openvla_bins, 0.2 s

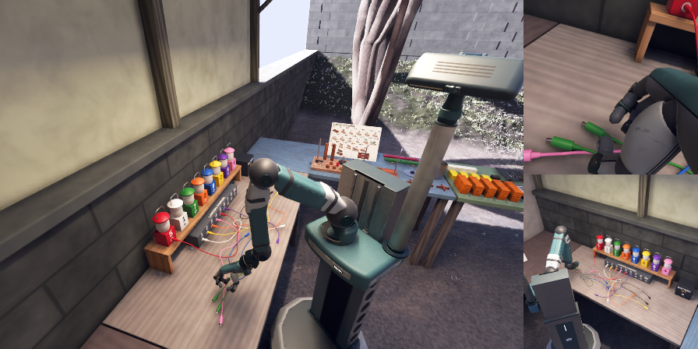R -155 476 1028, -24 97 7, -90 -25 37, 10, tips 17 29 106, 18 65 107, 7 43 75. Base. Camera 1752, 2 -86 -51

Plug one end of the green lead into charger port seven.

128 140 131 126 128 127 28 128 128 128 128 128 128 128 128 128 128 128 128
